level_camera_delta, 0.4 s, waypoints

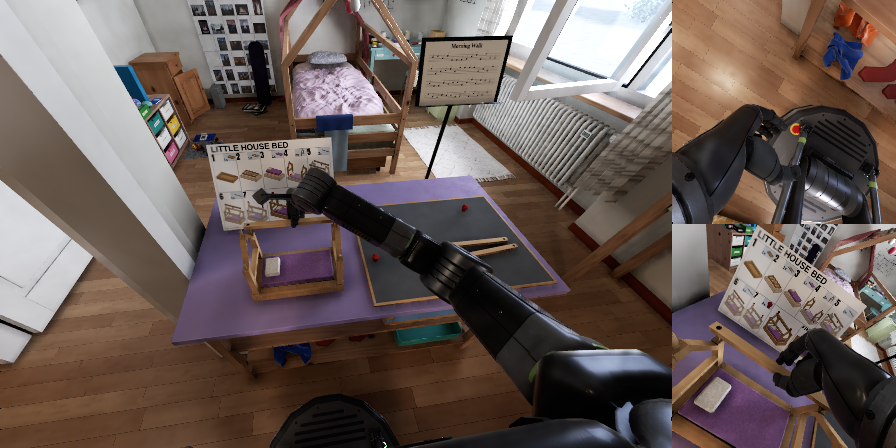R -119 487 475, -19 98 1, -25 -6 97, 16, tips 16 35 124, 21 62 128, 5 70 124, -12 58 121, -28 73 109. L -265 927 -43, 76 65 4, 62 -71 -34, 60, tips 15 -9 124, 21 -84 126, 4 -84 125, -12 -85 122, -28 -87 109. Base. Head -8 46. Camera 1437, 0 73 69, 100 0 0

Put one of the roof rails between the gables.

R499509500501499500485t501516495i499490497m500501500r500496498l500500500 L500500500500500500501t500500500i500500500m500500500r500500500 B500500500
